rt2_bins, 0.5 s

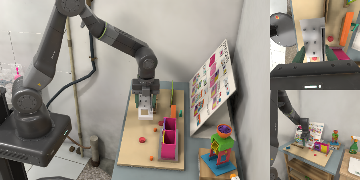R 477 185 120, 0 0 -100, 96 29 0, 58. Base. Camera 803 -1018 1090, -24 78 -58, 95 30 0

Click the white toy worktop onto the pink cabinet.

0 195 74 135 128 128 116 144 128 128 128
